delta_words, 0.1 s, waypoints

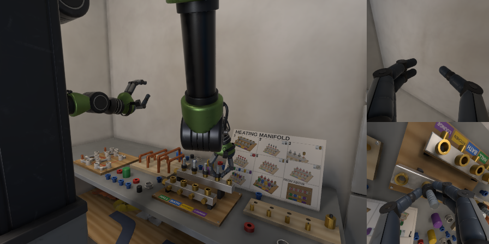R 156 365 795, -20 98 2, -98 -20 7, 18, tips 0 -18 144, 12 17 146, -12 17 146. L -168 2 836, 51 -47 73, 27 88 38, 44, tips 0 31 145, 12 -30 147, -12 -30 147. Base. Camera 481, 0 17 99, 100 0 0

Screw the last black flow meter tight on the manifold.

R up 2 near 3 tipnear 1 cw 39 close 15t500523488i500482493m500479491 L right 0 tipaway 0 open 1t500500500i500500500m500500500 B500500500
